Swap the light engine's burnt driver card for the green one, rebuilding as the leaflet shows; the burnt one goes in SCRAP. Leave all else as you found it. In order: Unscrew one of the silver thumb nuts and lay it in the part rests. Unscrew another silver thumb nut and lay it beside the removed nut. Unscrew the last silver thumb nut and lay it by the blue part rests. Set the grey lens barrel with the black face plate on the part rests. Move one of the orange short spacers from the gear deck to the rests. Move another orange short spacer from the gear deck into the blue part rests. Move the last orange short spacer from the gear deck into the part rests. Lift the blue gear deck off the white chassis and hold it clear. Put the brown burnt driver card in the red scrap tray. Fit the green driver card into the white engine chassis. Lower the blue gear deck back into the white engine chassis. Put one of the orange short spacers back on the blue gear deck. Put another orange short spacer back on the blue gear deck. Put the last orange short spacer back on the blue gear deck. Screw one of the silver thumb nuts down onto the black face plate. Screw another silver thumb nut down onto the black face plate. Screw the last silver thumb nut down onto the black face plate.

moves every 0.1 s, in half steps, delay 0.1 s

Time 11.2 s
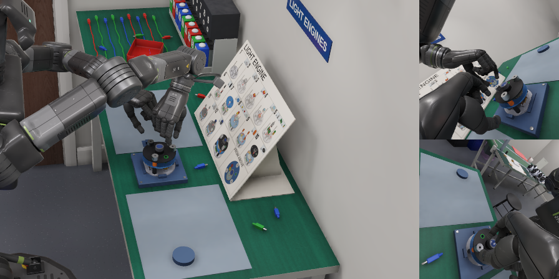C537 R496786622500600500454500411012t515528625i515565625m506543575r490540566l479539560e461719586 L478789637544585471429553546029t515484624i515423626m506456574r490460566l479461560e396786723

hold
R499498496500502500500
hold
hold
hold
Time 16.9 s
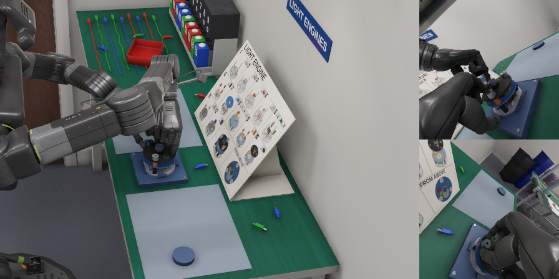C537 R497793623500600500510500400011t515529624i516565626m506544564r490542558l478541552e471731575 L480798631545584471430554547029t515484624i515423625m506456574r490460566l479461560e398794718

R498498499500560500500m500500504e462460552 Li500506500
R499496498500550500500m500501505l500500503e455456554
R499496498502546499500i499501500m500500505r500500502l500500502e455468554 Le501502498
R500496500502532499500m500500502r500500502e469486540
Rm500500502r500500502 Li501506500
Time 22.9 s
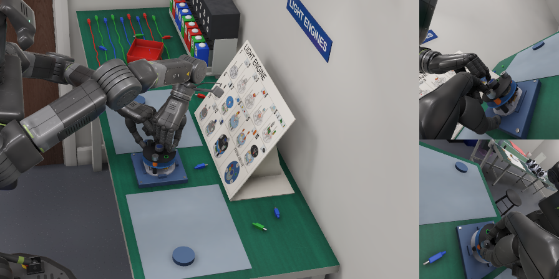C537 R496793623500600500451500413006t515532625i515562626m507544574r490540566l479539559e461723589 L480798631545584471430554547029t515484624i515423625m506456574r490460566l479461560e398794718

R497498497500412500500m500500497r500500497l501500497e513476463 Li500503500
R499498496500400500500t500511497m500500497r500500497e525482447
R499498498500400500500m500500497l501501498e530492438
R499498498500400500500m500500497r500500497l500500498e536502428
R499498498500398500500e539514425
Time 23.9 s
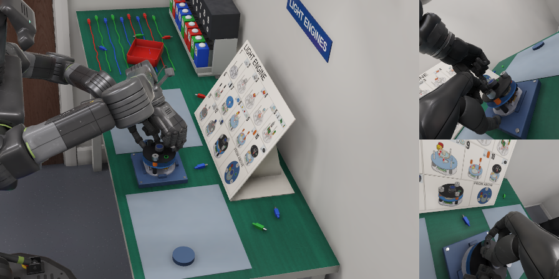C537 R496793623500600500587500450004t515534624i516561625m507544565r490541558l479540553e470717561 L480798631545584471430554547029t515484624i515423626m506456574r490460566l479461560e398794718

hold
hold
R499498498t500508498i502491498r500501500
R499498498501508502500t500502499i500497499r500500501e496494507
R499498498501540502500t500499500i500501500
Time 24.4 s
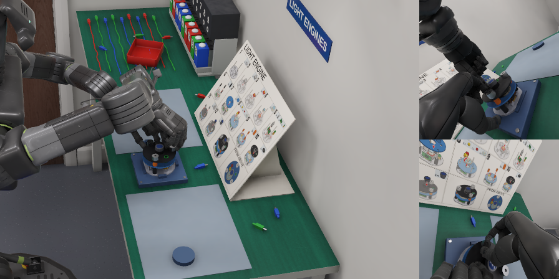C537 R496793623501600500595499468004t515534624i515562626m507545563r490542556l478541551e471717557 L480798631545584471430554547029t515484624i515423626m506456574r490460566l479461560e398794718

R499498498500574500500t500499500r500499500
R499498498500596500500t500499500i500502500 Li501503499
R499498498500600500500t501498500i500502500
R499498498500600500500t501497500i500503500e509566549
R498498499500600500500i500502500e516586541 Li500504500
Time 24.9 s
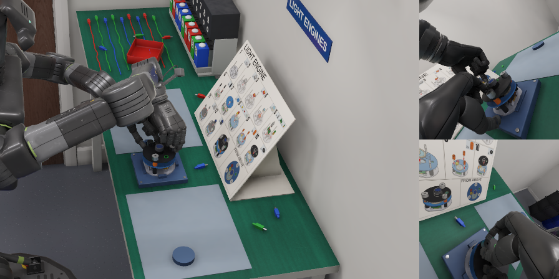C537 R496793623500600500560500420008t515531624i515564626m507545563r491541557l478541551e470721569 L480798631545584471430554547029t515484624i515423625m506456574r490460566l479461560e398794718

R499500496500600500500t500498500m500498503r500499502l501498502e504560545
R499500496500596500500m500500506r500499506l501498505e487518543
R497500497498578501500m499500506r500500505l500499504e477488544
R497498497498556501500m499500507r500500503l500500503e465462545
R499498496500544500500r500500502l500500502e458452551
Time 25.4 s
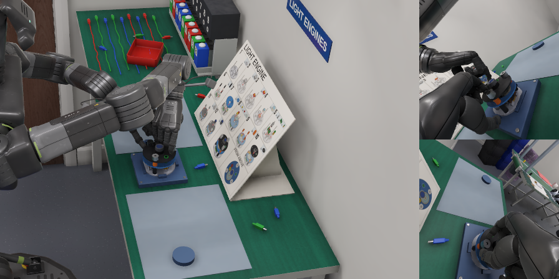C537 R496793623499600500483500402012t516529624i515566626m507544568r491540561l479539555e469730579 L480798631545584471430554547029t515484624i515423625m506456574r490460566l479461560e398794718

R501496498501542498500t499499500e456462550 Le501500498
R499496498502536499500m500500502r499500502l500500502e466480541
R499496498502520499500r499500502
R499498498r500500502l500500502
Rr500500502 Li500504500
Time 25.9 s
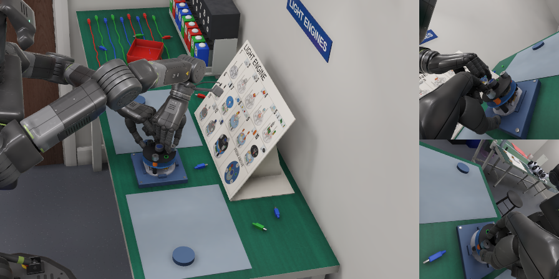C537 R496792623500600500453500412012t515528624i515566626m506543574r490540564l478539558e461722589 L480798631545584471430554547029t515484624i515423625m506456574r490460566l479461560e398794717

hold
Rt500502500i500498500
Rt500505500i500494500 Li501504500
hold
Rt500504500i500494500
Rt500504500i500499499
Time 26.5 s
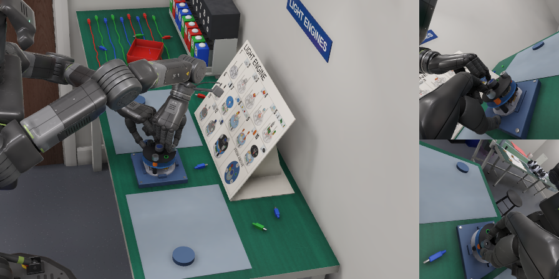C537 R496793623500600500453500412007t515531624i515563626m506543574r490540566l478539559e461723589 L480798631545584471430554547029t515484624i515423625m506456574r490460566l479461560e398794717

Rt501503499i501494498
R498500499500498500500t501507498i502490497m500500498r500501498l501500498
R499500496500470500500t501511496i502486496m500500497r500500497e498490494
R499500496500432500500i502487496m500500497l501501497e506480476
R499498496500406500500m500500497r500500497e517478456
R499498498500400500500i502489497m500500497r500500497l501500498e526486443
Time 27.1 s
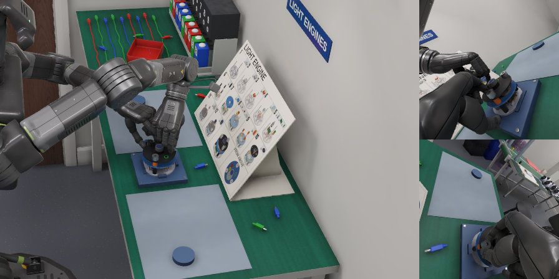C537 R496793622500600500480500402004t515532624i516560625m506544571r490540563l479540556e461721587 L480798631545584471430554547029t515484624i515423626m506456574r490460566l479461560e398794717

R499498498500400500500m500500497r500500497l500500498e532496435
R499498498500400500500e536506428
R499498498500400500500m500500497r500501497l500500498e536512426
R500498500501400498500 Li500504500
R500498500501400498500m500500497r500501497l500501498
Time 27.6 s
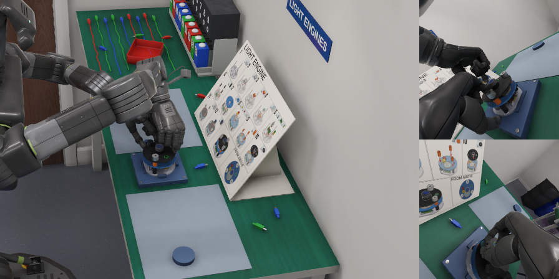C537 R496793622499600500562500422004t516533624i516560626m506544567r490541559l479540554e469720571 L480798631545584471430554547029t515484624i515423626m506456574r490460566l479461560e398794717

R498498499500404500500
R498498499500430500500m500500497r500501498l500501498
hold
R498498499500494500500
Rm500501499r499502499l500501500
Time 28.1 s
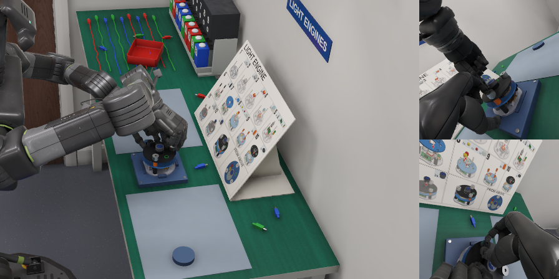C537 R496793623500600500595500468004t516533624i516561626m506544563r490542556l478541551e471717556 L480798631545584471430554547029t515484624i515424626m506456574r490460566l479461560e398794718

hold
Rt500506499i501492498r500501500
Rt500501500i500499500m500499500r501499500l500499500 Li501503499
R498498499500516500500t500499500i500501500
R499498498500552500500t500498500i500501500r500499500e494504545
R499500498500584500500t500498500i500501500
R499498498500600500500t500497500i500502500
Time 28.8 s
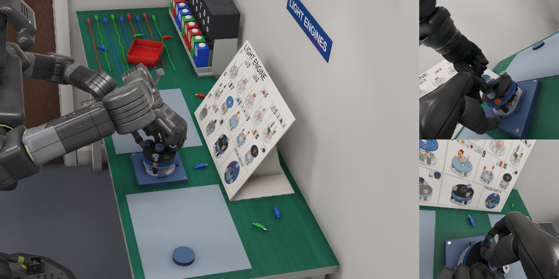C537 R496793623500600500589500455007t516531624i516563626m507544563r491542556l478541551e471718560 L480798631545584471430554547029t515484624i515423625m506456574r490460566l479461560e398794718

R499498498500600500500t500497500i500503500 Li500504500
R499498498502600499500t500498500i500504499m500500503r500499502l501499502e508564552
R499498498500600500500i499502499m500499506r500499506l501499503e511578540
R499500496500602500500m500498507r500499506l501498504e499550540
R499500496500592500500t499500500m500500506l500499505e485510544
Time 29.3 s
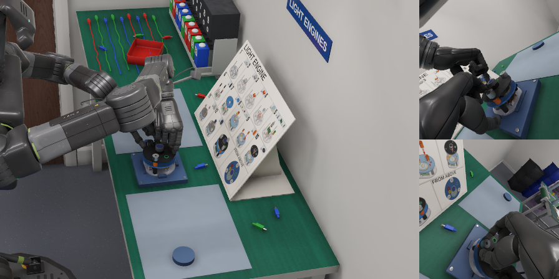C537 R496792623500600500523500403012t516528624i516566626m507543565r491541558l478540553e471730574 L480798631545584471430554547029t515484624i515423625m506456574r490460566l479461560e398794717

R497498497500572500500i500499500m500500503e473474545
R497500497500554500500m500500502r500500502l500500503e461456548
R499496498500546500500m500500502e453452555
R499496498502544499500m500500502r500500502l501500502e453468555 Le500500500
R500496500502530499500r500500502
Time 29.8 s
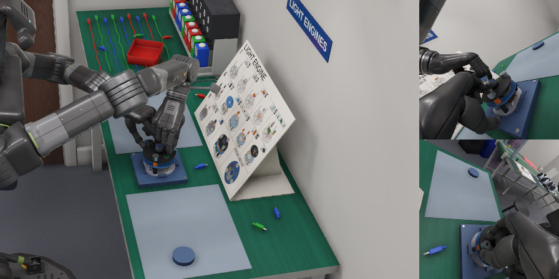C537 R496793622500600499464499407011t515528624i515566626m507542572r490540563l478539558e464725585 L480798631545584471430554547029t515484624i515423625m506456574r490460566l479461560e398794717

R499498498m500501502e488498516 Li501504500
hold
hold
hold
hold
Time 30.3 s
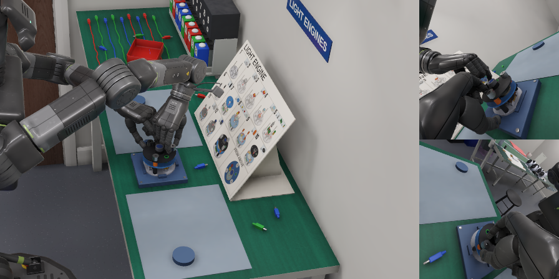C537 R496793623500600500452500413012t515528624i515566626m507543574r491540565l479539559e460722590 L480798631545584471430554547029t515484624i515423625m506456574r490460566l479461560e398795718

Rt500502500i500497500 Li500504500
R499498498t500504500i500495500
Rt500504500i500494500
Rt500504500i500494500
Rt500501500i500498500
R498500499500494500500t501505499i501494498m500500499l500500499
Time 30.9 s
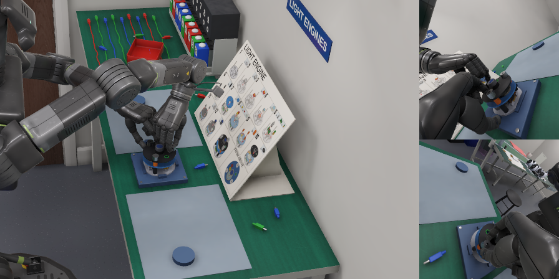C537 R496793623500600500452500412006t515531625i515561626m507543574r491540565l479539560e460723590 L480798631545584471430554547029t515484624i515423625m506456574r490460566l479461560e398795717

R497500497500460500500t501509497i502490496m500500497r499500497l500500497e506490484
R497500497500424500500t501511497i502488496e517484462
R499498496500402500500i502490497m500500497r500500497e527486449
R499498498500398500500t500512497i502489497m500500497r500500497l501501497e536500436
R499498498500396500500m500500497e544514426
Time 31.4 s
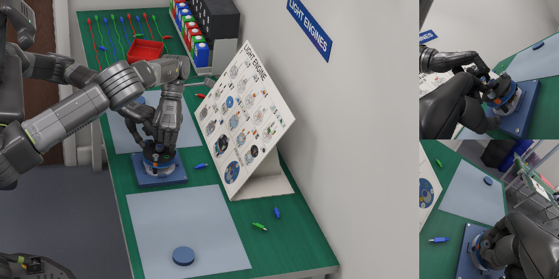C537 R496793623500600500501500400005t516532624i516560625m507543571r490540562l479539557e463720584 L480798631545584471430554547029t515484624i515423626m506456574r490460566l479461560e398794717

R499498498500398500500m500500497r500500497e539516425
R500498500502398499500i501488496m500500497r500501497l500500498
R500498500502400499500e519492426
R499498498501398498500t499510497m500500497r500501498l500500498
R499498498499404498500
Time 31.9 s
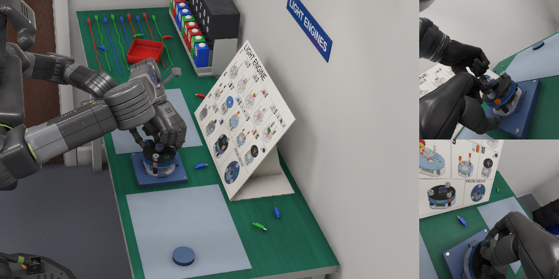C537 R496793623500600500578501437004t516533624i515561626m507544566r490541558l479540553e471721566 L480798631545584471430554547029t515484624i515423625m506456574r490460566l479461560e398794718

R498498499500436500500m500500497r500501498l500501499
R498498499500474500500
Rm500501498r499501499l500501499 Li501503500
hold
hold
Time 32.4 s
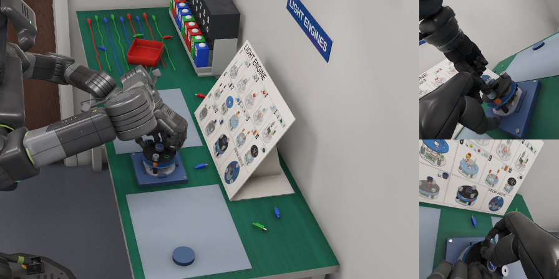C537 R496793623500600500596500470004t516533624i515561626m507544563r490542556l478541551e473720555 L480798631545584471430554547029t515484624i515424625m506456574r490460566l479461560e398794718

Rt500505498i501494498
R499498498500508500500t501500500i500499500m500499501r501500500
R499498498500542500500t500499500i500501500
R499498498500578500500t500498500i500501500e493512566
R499500498500600500500t500498500i500502500 Li500502500
R499498498500604500500t500498500i500503500
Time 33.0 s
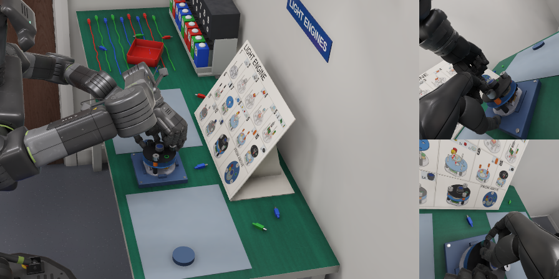C537 R496793623500600500585500447007t516531624i515563626m507544563r491542556l478541551e472721561 L480798631545584471430554547029t515484624i515424626m506456574r490460566l479461560e398794718

R498500499501604502500t500497500i500504500m500500501r499499501l500499501e503558562
R499498498500604500500m500500504r499500503l501498503
R499500496500604500500i500501499m499500506r500499504l501498505e494542547
R499498496500600500500m499500506r500499507e482508547
R497498497500580500500m499500506e472480543 Li501503499
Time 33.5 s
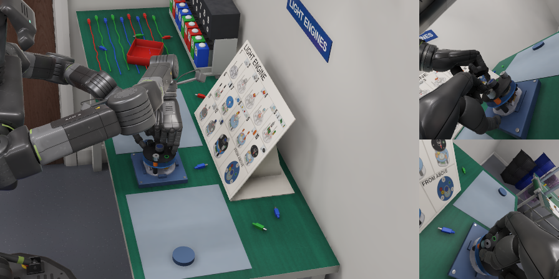C537 R496793623500600500511500401012t516528624i515567626m507543567r490542559l479539554e471731575 L480798631545584470430554547029t515484624i515423626m506456574r490460566l479461560e398794717

R498498499500558500500m500500505r500499505l500500502e463460546
R499496498500544500500t499500500m500500502r500500502e458458551
R501496498500542500500m500500502r500500502l500500502e458468551 Li500503500
R503494497502536501500e468486540 Le498496501
R501498498502522501500l500500502
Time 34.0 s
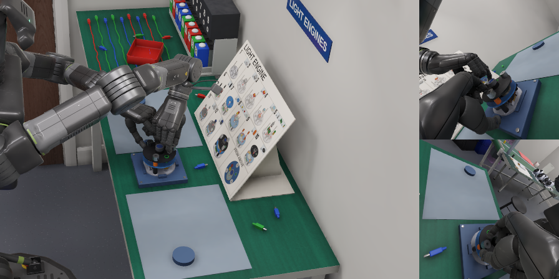C537 R496792623500600499459499409012t515528624i515567625m506543573r490540565l479539558e462724587 L480798631545584471430554547029t515484624i515423625m506456574r490460566l479461560e398794717

hold
hold
Li501504500
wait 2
R497498497t500504500i499498500
Rt500505500i500496500
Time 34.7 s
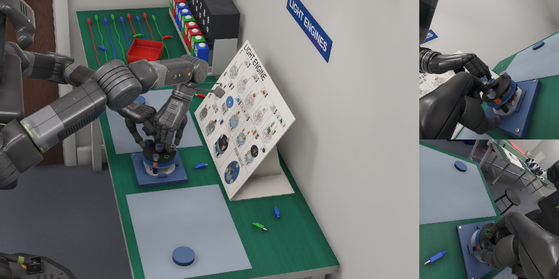C537 R497792623500600500450500413012t515528624i515567625m506543574r490540566l478539559e461723590 L480798631545584471430554547029t515484624i515423625m506456574r490460566l479461560e398794717

hold
R498498499t500504500i500496500 Li500504501
Rt500499500i500496500
R497500497500492500500i500496500
R495500495499460498500t500504499i500498499e503486489
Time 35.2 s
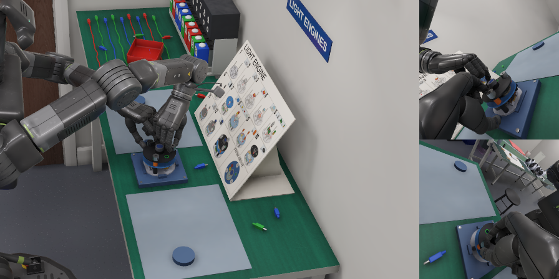C537 R496792623500600500450500413006t515531625i515562625m506543574r490540566l478539559e461723590 L480798631545584471430554547029t515484624i515423626m506456574r490460566l479461560e398794717

R495500497499424498500t501510498i501495498m500500498r500500498l501500499e512480468 Li500503499
R498500499500400500500t501515496i501492497m500500497r500500497l501500497e523484450
R499498498500396500500m500500497e532494437
R499498496500394500500i501491497m500500497r500500497l501500497e544512426
R499496498500396500500m500500497r500500497l501501497e541516422
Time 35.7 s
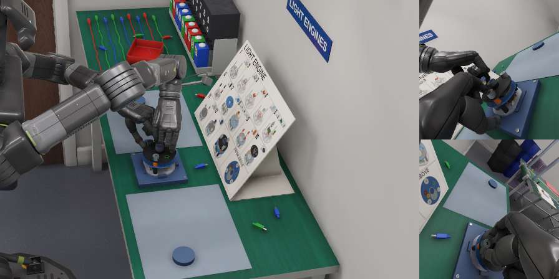C537 R496793623500600500509500400004t516533624i516561625m506543572r490540564l479539557e465720581 L480798631545584470430554547029t515484624i515423625m506456574r490460566l479461560e398794717

R499496498500396500500m500500497r500500497
R499498498501396498500m500500497r500500497l500500498e520492428 Li501503500
R499496498501396498500t500511497m500500497r500500497l500500498
R499498498500404500500
R498496499500436500500t500510497m500500497r500501498l500501498
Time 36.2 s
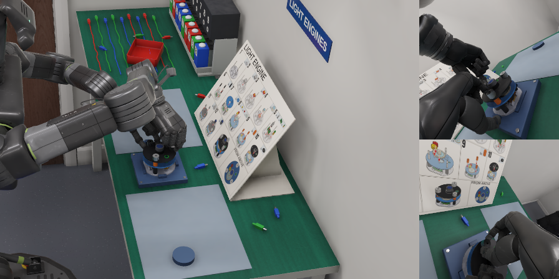C537 R496793623500600500584500446004t516534624i515561625m506544567r490540559l479540553e472720561 L480798631545584471430554547029t515484624i515423625m506456574r490460566l479461560e398794718

R498498499500472500500
hold
Ri502489497m500501498r499501499l500501499
hold
Rt500505499i501494499m500500499
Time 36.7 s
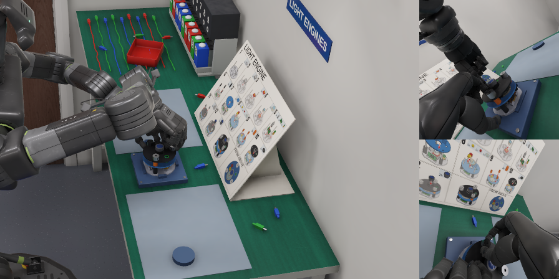C537 R496793623500600500596500472004t516534624i516562625m506544563r490541557l478541551e473719555 L480798631545584471430554547029t515484624i515423625m506456574r490460566l479461560e398794718

R499496498t500499500i500500499m500499501r501499501l500499501
R499496498500522500500i500501500
R499498498500560500500t500498500i500501500e494506552
R499498498500592500500t500498500i500502500
R500498500500602500500i500502500
R500498500500604500500i500501500
